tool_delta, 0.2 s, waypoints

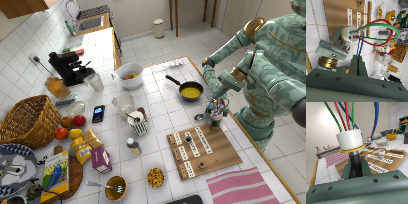R 216 661 383, -38 0 -93, -93 0 38, 23. L 225 542 464, -61 78 -17, -79 -61 5, 3. Base. Camera 736, -12 75 65, 99 16 0

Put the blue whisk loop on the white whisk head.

R500500500500500500477 L497511490496503483501 B500499500
